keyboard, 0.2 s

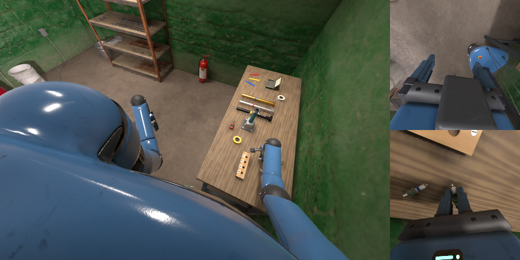R 462 880 319, 17 99 1, -6 0 100, 17. L -296 740 495, 0 100 0, 86 0 -52, 94. Base. Camera 918, 0 85 53, 100 0 0

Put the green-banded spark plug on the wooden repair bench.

R> f15 x17
